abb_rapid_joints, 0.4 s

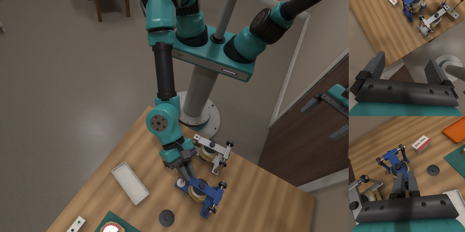R joints -12 58 85 -90 -19 -132, 824 64 137, 48 67 -56, 82 -58 0, 11. L joints 6 13 103 10 34 108, 597 366 305, 51 -33 -80, -75 -63 -21, 94. Camera 1040 14 760, -54 -8 -84, -33 94 12
T_ROB_R: MoveAbsJ [-11.8,58.1,85.2,-90.4,-19.4,-131.8], vmax, fine, tool0;
T_ROB_R: g_MoveTo 10.9;
T_ROB_L: MoveAbsJ [6.1,13.3,103.3,9.7,33.7,108.1], vmax, fine, tool0;
T_ROB_L: g_MoveTo 94.0;

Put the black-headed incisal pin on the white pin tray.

T_ROB_R: MoveAbsJ [-11.9,56.9,84.9,-95.0,-19.5,-127.0], vmax, fine, tool0;
T_ROB_R: g_MoveTo 0.0;
